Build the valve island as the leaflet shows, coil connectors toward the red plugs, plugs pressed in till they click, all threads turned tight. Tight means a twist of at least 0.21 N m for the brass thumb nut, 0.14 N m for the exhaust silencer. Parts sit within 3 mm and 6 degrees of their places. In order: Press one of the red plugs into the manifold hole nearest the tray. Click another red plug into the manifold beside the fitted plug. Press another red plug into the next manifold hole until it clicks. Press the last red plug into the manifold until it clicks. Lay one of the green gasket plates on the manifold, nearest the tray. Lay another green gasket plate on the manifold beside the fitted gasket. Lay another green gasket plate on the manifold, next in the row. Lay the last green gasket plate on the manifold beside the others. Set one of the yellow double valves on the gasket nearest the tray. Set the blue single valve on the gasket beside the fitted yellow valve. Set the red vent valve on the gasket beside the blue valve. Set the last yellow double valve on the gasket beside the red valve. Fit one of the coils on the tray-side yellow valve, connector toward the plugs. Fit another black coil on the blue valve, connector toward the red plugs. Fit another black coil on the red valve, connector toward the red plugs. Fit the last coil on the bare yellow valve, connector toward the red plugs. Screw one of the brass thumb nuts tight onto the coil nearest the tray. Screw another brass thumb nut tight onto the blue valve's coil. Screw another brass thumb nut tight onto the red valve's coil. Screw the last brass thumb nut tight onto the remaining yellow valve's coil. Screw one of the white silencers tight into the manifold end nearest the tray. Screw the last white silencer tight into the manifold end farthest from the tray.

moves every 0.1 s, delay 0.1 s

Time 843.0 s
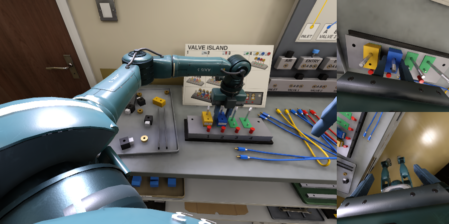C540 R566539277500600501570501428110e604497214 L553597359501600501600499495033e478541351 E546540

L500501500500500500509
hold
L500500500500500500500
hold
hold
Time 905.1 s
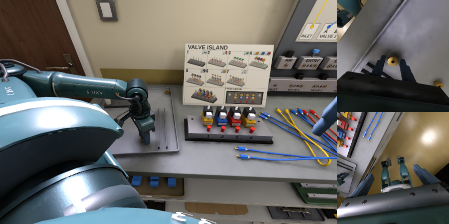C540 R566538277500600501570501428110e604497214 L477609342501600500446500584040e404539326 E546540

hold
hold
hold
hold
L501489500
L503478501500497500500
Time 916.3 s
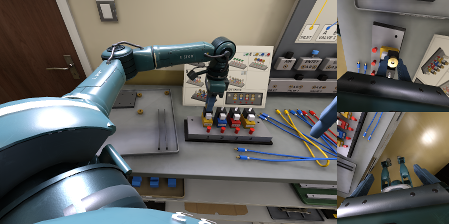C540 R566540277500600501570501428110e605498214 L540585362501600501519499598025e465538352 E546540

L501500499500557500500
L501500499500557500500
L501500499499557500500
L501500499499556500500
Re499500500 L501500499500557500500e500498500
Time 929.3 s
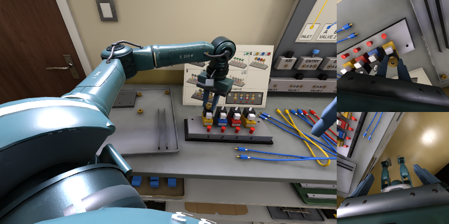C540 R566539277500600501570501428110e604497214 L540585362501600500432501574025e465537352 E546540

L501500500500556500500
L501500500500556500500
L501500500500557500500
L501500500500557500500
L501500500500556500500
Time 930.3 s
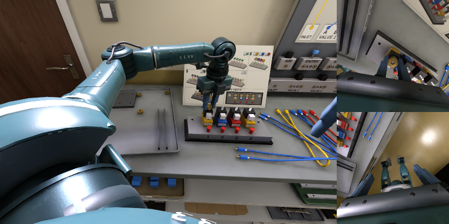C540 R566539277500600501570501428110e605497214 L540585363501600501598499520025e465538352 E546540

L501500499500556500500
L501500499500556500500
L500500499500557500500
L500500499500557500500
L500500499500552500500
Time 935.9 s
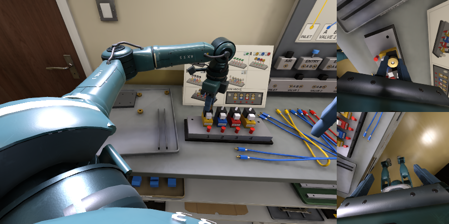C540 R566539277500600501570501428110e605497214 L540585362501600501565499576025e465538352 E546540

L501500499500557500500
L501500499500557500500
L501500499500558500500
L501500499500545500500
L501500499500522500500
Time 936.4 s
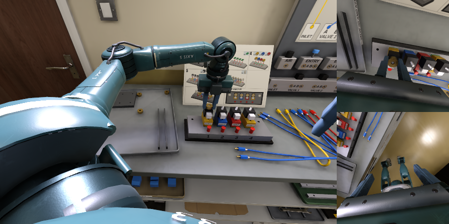C540 R566539277500600501570501428110e604497214 L540585362501600501598499479025e465538352 E546540

hold
hold
L501500500499502500511
hold
L500500500500501500500
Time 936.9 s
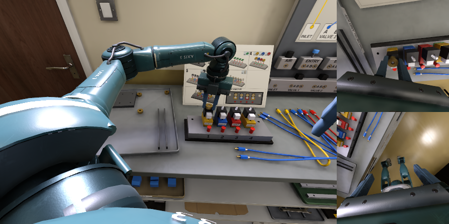C540 R566539277500600501570501428110e604497214 L540585362501600500592499462031e465538352 E546540

L499500500
hold
hold
hold
L500489500
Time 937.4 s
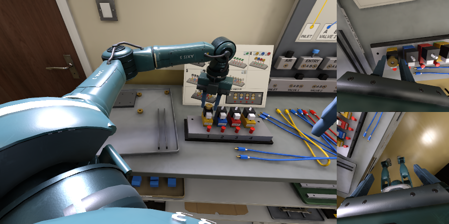C540 R566539277500600501570501428110e604497214 L540585362501600500592499461036e465538352 E546540

L499479500500499500500
L494477502500492500500e494488499
L486483504500483500505
L475491508500471500500
L466500510500460500500
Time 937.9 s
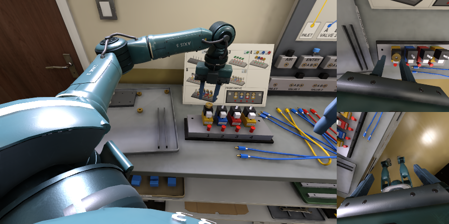C540 R566538277500600501570501428110e604497214 L536575364502600501598499478041e462533352 E546540

L460507512500453500500
L458511513500451500500
L458513513499450500500
L458514512499450500500e465503491
L459514512500450500500e465503489
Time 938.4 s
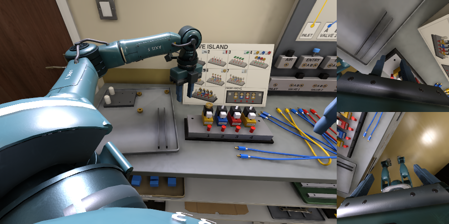C540 R566538277500600501570501428110e604497214 L514580370502600500578498563041e443536350 E546540

L459514512500450501500e467503487
L458514513500450501500
L458513513500450500500
L458513512500450500500
L458513512500450500500
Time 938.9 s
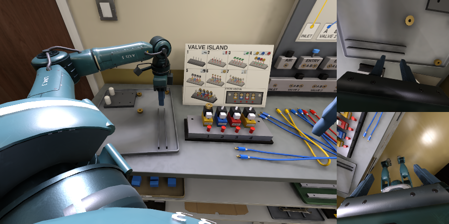C540 R566538277500600501570501428110e604497214 L491588377502600501495499600041e425539343 E546540

L459514513500450500500
L459515513500451500500
L463516511500455501500
L469517509500462501500
L482517505500477500500
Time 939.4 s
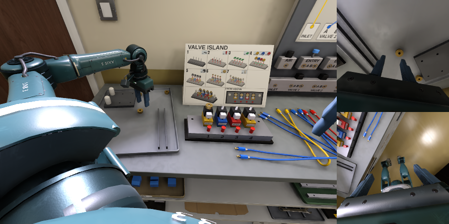C540 R566538277500600501570501428110e604497214 L470597384501600501419501559041e413540334 E546540

L492515502500491500500
L498509501
L500503501
hold
hold
L500508500
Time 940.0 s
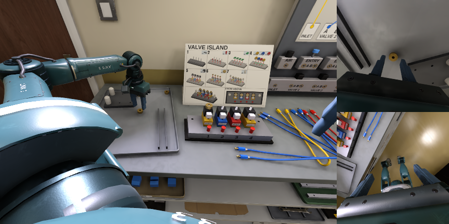C540 R566538277500600501570501428110e604497214 L466602385501600501411501546041e411540333 E546540

L499515501
L499517501
L500514501
L500508500
L500503500
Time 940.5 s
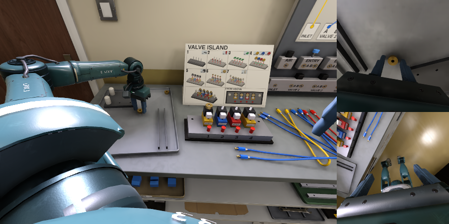C540 R566538277500600501570501428110e604497214 L466608385501600501412501547041e412540333 E546540

hold
L500500500500500500460
hold
hold
hold
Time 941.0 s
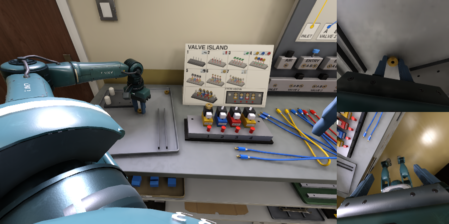C540 R566538277500600501570501428110e604497214 L466609385501600501412501547027e412541333 E546540

hold
hold
L503489499501498500500
L509479497500495500500
L521473495500488500500
L533472491500481500500
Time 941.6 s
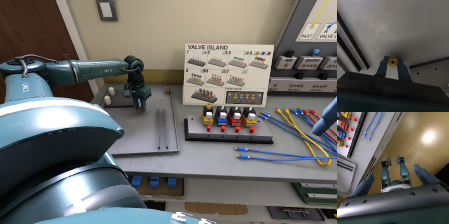C540 R566538277500600501570501428110e604497214 L468605385501600501410501544026e412540333 E546540

L541474489500477500500
L545477488500475500500e524497518
Re500498500 L546480488500474500500e528495518
L546481488500473500500e530495517
L547481488500473500500e532495516
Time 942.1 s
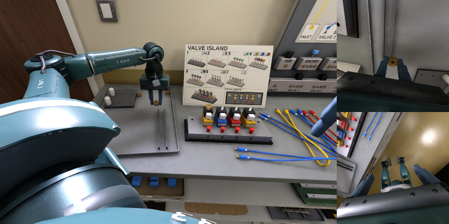C540 R566539277500600501570501428110e604497214 L489592379501600501400501503026e423540341 E546540

L547481487499473499500
L546481487499473500500
L547481488500473500500
L547481488500473500500
L546481488500473499500
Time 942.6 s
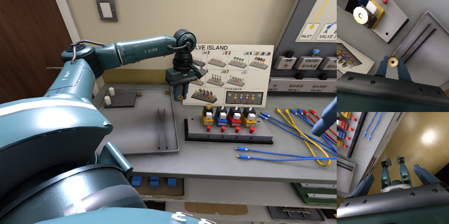C540 R566539277500600501570501428110e604497214 L515581372501600501411501453026e443536350 E546540

L546481487500473499500
L546481487500473500500
L546482488500474500500
L544484488500475500500
L538491490501478500500e537491495
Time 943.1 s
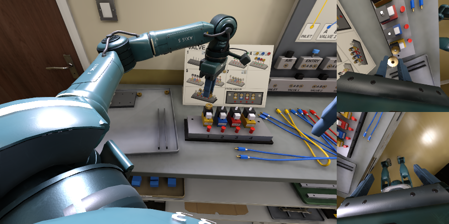C540 R566539277500600501570501428110e604497214 L540570365501600500445501416026e467531352 E546540

L530499492501482499500e527493495
L517510496500489499500
L506518499
L502522500
L500521500
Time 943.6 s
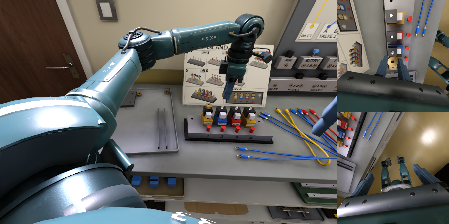C540 R566539277500600501570501428110e604497214 L553572361501600501469501405026e479530350 E546540

L500514500
hold
hold
hold
L499505500
L499510500
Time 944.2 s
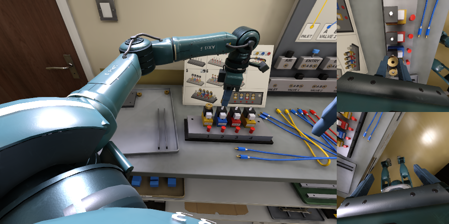C540 R566539277500600501570501428110e604497214 L553578361501600501469501405026e479533351 E546540

L500513500
L500512500
L500507500
hold
hold
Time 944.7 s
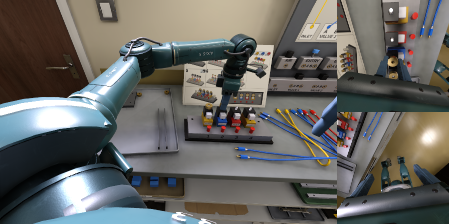C540 R566539277500600501570501428110e604497214 L553583362502600501469501405026e478535351 E546540

L500503500500523500500
L500503500500548500500
L500503500500557500500
L500503500500558500500
L500503500501558500500
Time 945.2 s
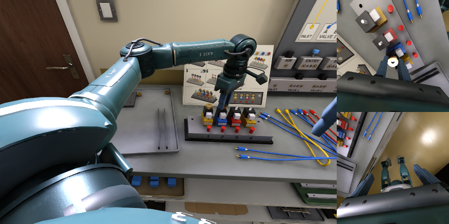C540 R566539277500600501570501428110e604497214 L553583362501600500417501444026e478535351 E546540

L500503500500559500500
L500503500500559500500
L500503500500558500500
L500503500500558500500
L500503500500559500500e499497500
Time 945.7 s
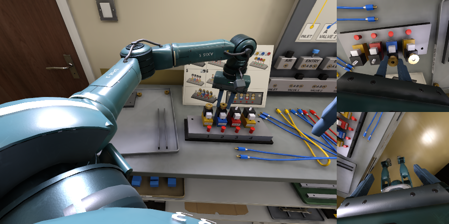C540 R566539277500600501570501428110e604497214 L553583362502600501412501547026e478536351 E546540

L500503500500559501500
L500503500500559501500
L500503500500559500500
L500503500500559500500
L500503500500558500500
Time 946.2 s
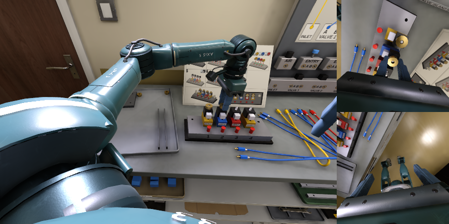C540 R566539277500600501570501428110e604497214 L553583362502600501501499600026e478536351 E546540

L500503500500558500500
L500503500500559501500
L500503500500559500500
L500503500500558500500
L500503500500559501500
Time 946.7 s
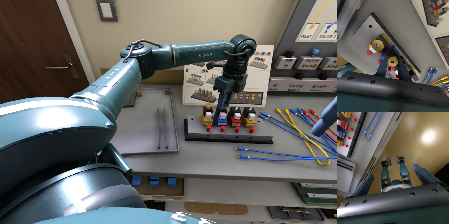C540 R566539277500600501570501428110e604497214 L553583362502600501589498546026e478537351 E546540

L500503500500559500500
L500503500500559500500
L500503500500559501500
L500503500500558501500
L500503500500558501500
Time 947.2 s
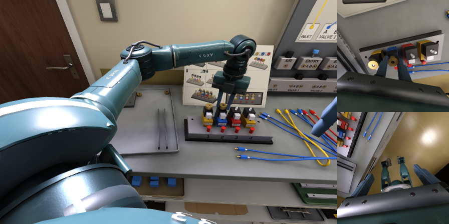C540 R566539277500600501570501428110e604497214 L553583362502600501582499443026e478537351 E546540

L500503500500555501500
L500503500500534500500
L500503500500513500500
hold
hold
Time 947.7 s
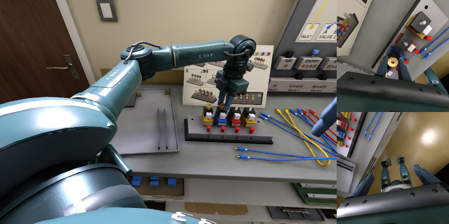C540 R566539277500600501570501428110e604497214 L553583362502600501533500405026e478538351 E546540

L500503500500500501510
L500503500500500501507
hold
hold
L500499500500497499500
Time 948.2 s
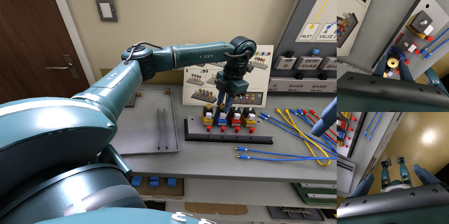C540 R566539277500600501570501428110e604497214 L553584362501600501533500406033e479538351 E546540

L500499500500477499500e498495500
L500500500500455500500
L500500500500446500500
L500500500500444500500
L500501500500444500500
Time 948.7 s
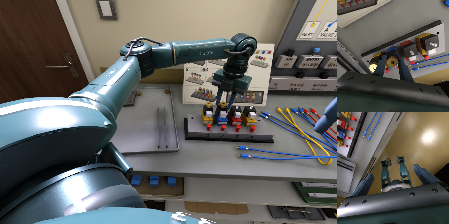C540 R566537277500600501570501428110e604496214 L553582362501600501583499445033e478535351 E546540

L500500500500444500500
L500500500500444500500
L500500500500444500500
L500500500500444500500
L500500500500444500500
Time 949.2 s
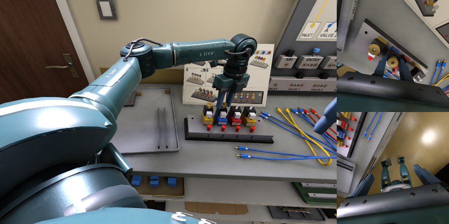C540 R566537277500600501570501428110e604497214 L553583362501600501589499545033e478535351 E546540

L500500500500443500500
L500500500500443500500
L500500500500444500500
L500500500501444500500
L500500500501444500500e498495500
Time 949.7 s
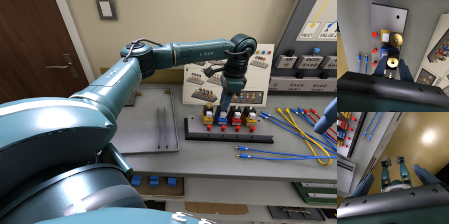C540 R566537277500600501570501428110e604497214 L553583362501600501504499600033e479536351 E546540

L500500500500444500500
L500500500500444499500
L500501499500444500500
L500500500500444500500
L500500500500444500500
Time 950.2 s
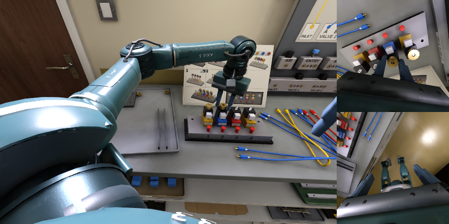C540 R566539277500600501570501428110e604497214 L553584362501600501415500552033e478536351 E546540

L500500500500444500500
L500500500500444500500
L500500500500444500500
L500500500500444500500
L500500500500444500500
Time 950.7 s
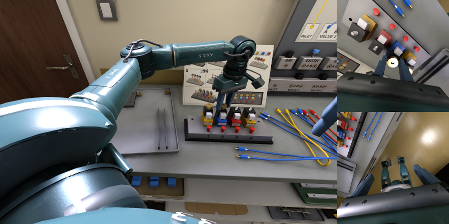C540 R566539277500600501570501428110e604497214 L553584362501600501412501452033e478536351 E546540

L500500500500448500500e501497500
L500500500500467500500
L500500500500488500485
L500500500
hold
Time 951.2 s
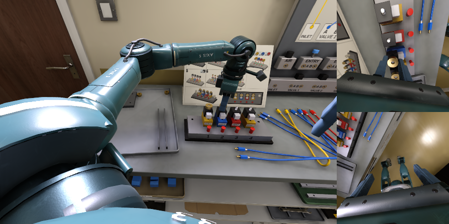C540 R566539277500600501570501428110e604497214 L553584362501600501456501410027e478536351 E546540

hold
L500500500500504500500
L500500500500523500500
L500500500500544500500
L500500500500554500500
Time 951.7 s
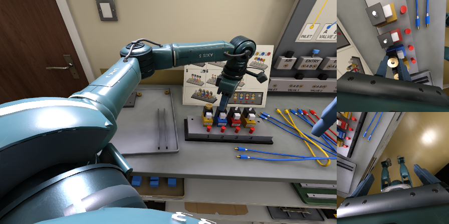C540 R566539277500600501570501428110e604497214 L553584362501600501436501423026e478536351 E546540

L500500500500556500500
L500500500500557500500
L500500500500557500500
L500500500500556500500
L500500500500556500500
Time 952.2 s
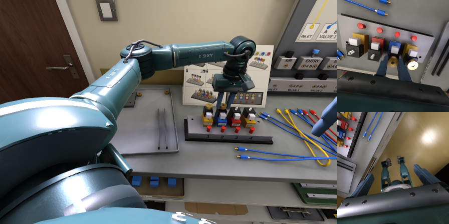C540 R566539277500600501570501428110e604497214 L553584362501600501402501518026e478537351 E546540

L500500500500557500500
L500500500500557500500
L500500500500556500500e501498500
L500500500500556500500
L500500500500556500500
